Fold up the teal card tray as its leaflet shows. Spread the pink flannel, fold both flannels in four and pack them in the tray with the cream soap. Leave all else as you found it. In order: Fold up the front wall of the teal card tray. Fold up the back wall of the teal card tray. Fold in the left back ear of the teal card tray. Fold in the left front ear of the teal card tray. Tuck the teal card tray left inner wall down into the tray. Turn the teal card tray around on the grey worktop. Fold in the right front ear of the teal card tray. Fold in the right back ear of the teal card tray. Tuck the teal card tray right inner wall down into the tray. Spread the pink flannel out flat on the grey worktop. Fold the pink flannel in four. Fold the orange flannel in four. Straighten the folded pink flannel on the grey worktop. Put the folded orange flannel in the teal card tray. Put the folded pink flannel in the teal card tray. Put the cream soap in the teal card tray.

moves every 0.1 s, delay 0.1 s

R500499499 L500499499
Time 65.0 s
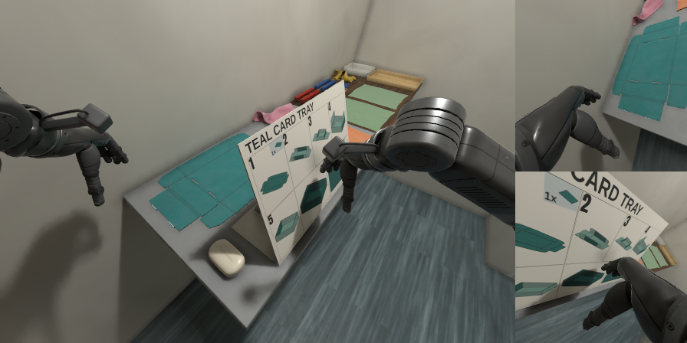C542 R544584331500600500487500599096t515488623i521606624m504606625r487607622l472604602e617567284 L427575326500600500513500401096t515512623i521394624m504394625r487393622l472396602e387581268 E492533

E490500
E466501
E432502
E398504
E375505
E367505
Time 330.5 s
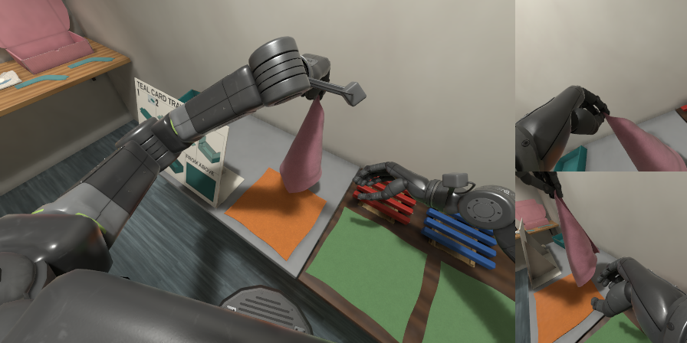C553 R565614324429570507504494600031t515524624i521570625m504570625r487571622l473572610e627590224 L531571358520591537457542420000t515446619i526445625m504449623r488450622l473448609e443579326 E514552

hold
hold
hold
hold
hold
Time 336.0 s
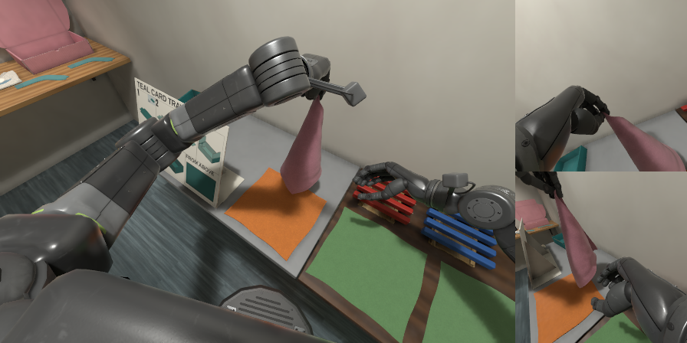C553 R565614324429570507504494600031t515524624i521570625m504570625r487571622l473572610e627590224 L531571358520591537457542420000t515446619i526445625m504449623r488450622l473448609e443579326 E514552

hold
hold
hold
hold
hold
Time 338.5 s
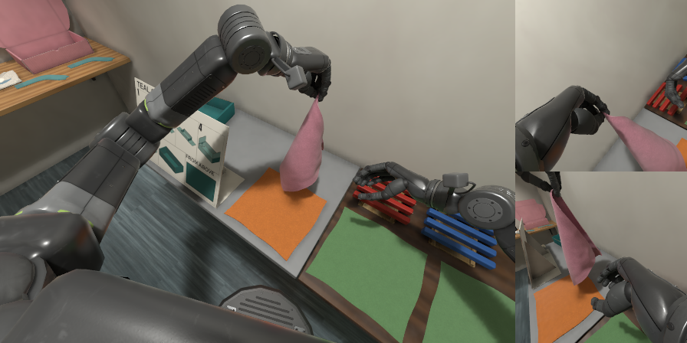C553 R566614324429570507504494600031t515524624i521570625m504570625r487571622l473572610e627589223 L531570358530593520418536455000t515446619i526445625m504449623r488450622l473448609e432576326 E514552

L499498500499514502500
L499499500499515502500
L498498500500514502500
L498498500500514501500
L499498499499514501500
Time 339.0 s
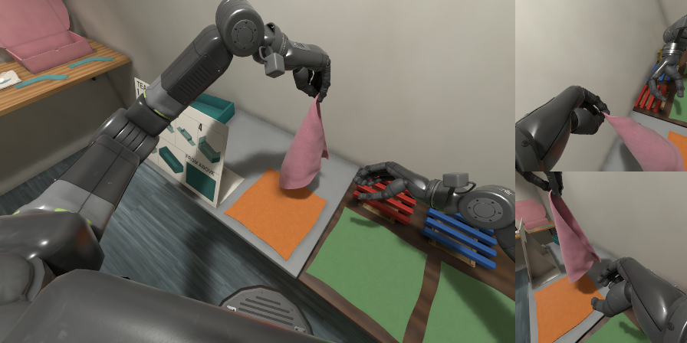C553 R566614324429570507504494600031t515524624i521570625m504570625r487571622l473572610e627589223 L531570358531595512409533475000t515446619i526445625m504449623r488450622l473448609e433574327 E514552

L499499499499515502500
L499498500499514502500
L499498500499514502500
L499498500499514502500
L498498500500514502500
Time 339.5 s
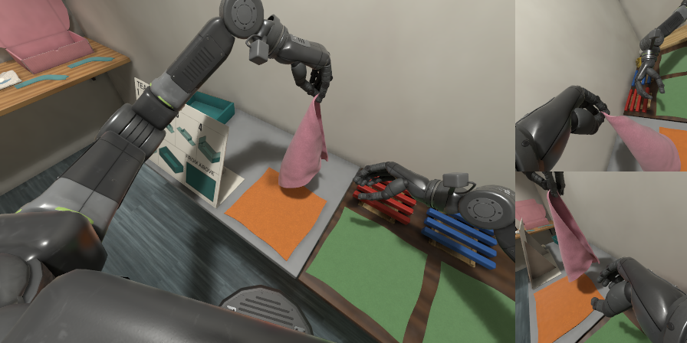C553 R566614324429570507504494600031t515524624i521570625m504570625r487571622l473572610e627589223 L531570358530595503405530497000t515446619i526445625m504449623r488450622l473448609e437572328 E514552

L499498500500514501500
L499498500499514501500
L499498499499514502500
L499498499499512502500
L499498499500509501500
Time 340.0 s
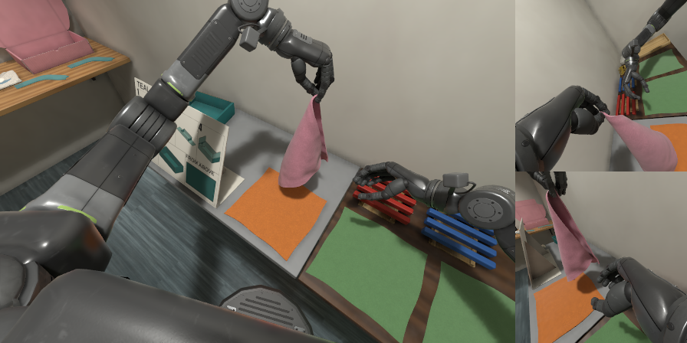C553 R566614324429570507504494600031t515524624i521570625m504570625r487571622l473572610e627589223 L531570358527596495406527520000t515446619i526445625m504449623r488450622l473448609e443569329 E514552

hold
L498499499500502500500
hold
hold
hold
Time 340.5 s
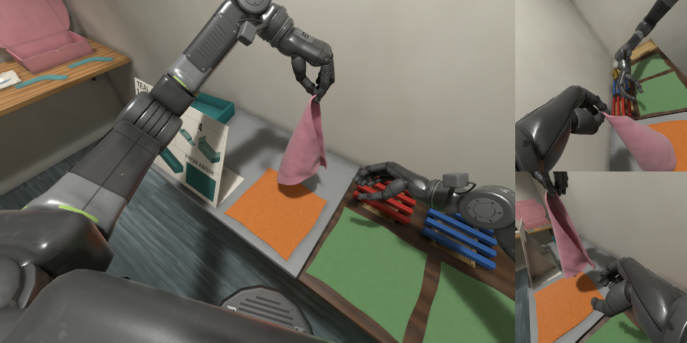C553 R565614324429570507504494600031t515524624i521570625m504570625r487571622l473572610e627589223 L531570358525596492408526528000t515446619i526445625m504449623r488450622l473448609e446567329 E514552

hold
hold
hold
hold
hold
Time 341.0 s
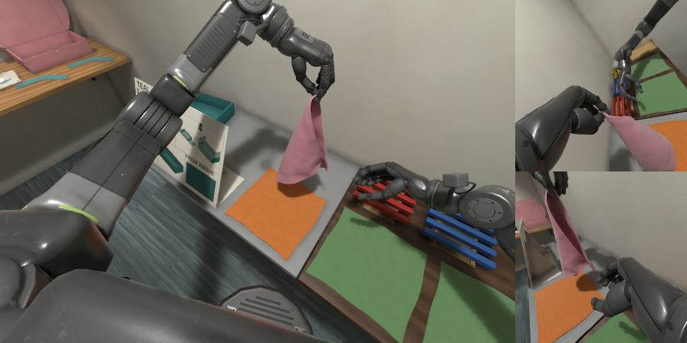C553 R565614324429570507504494600031t515524624i521570625m504570625r487571622l473572610e627589223 L531570358525596492408526528000t515446619i526445625m504449623r488450622l473448609e446567329 E514552

hold
hold
hold
hold
hold
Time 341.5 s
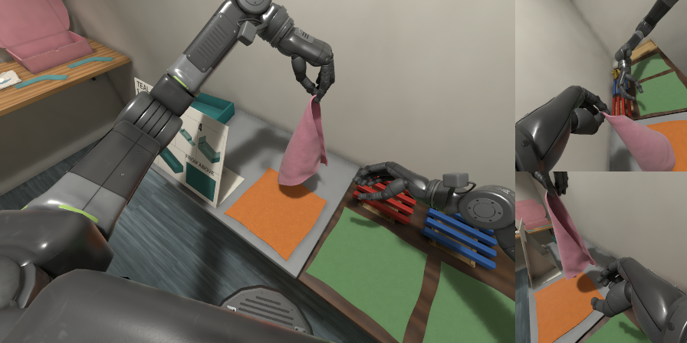C553 R565614324429570507504494600031t515524624i521570625m504570625r487571622l473572610e627589223 L531570358525596492408526528000t515446619i526445625m504449623r488450622l473448609e446567329 E514552

hold
hold
hold
hold
hold
